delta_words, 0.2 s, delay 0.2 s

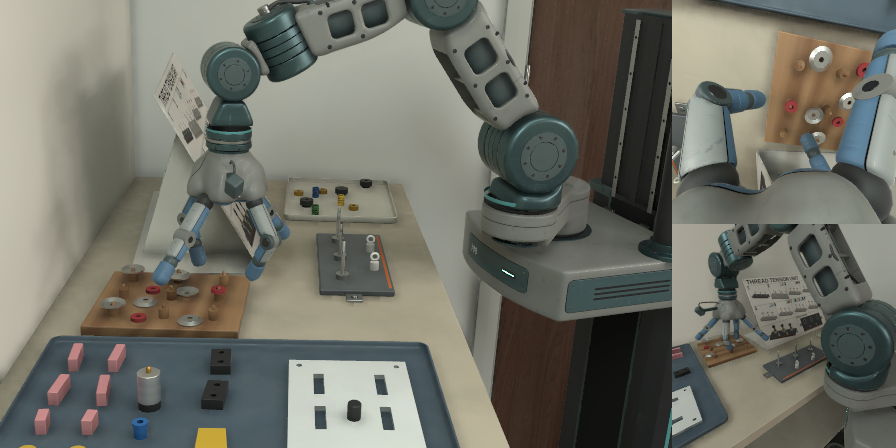R -132 438 1124, -1 100 -3, -83 0 56, 75, tips 0 -45 154, 124 0 138, 0 49 158, -124 0 138. Base. Camera 504, 1 32 95, 100 -4 0

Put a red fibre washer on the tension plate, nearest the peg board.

R left 10 down 2 near 3 ccw 1 close 36t500519474i499500501m500480470r501500501 B500500500
